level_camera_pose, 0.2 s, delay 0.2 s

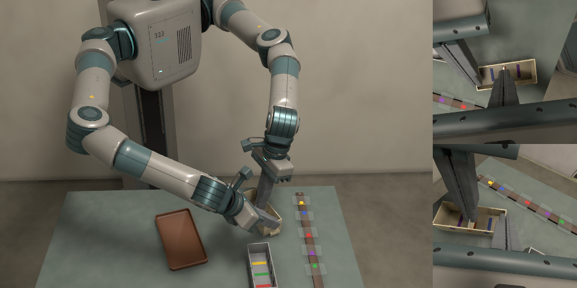R 131 965 937, 64 71 30, 43 0 -90, 1. L 101 952 999, -19 98 -8, -43 0 90, 0. Camera 1000, -1 60 80, 100 2 0
R533741484564571530543500410001 L525738500481598492457500590000

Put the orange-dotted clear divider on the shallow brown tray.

R533741484564571531543500410000 L525728500481598491457500590000
